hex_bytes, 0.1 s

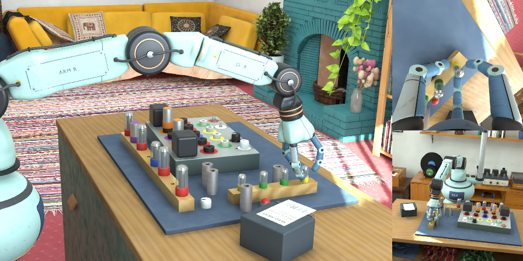R 289 572 1455, 28 96 3, 58 -14 -80, 37, tips 0 -26 147, 23 14 146, -23 13 147. Base. Camera 646, 0 31 95, 100 -1 0

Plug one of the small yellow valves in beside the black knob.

800800800800800800CC78008208007EE7F380681F7F3800800800800
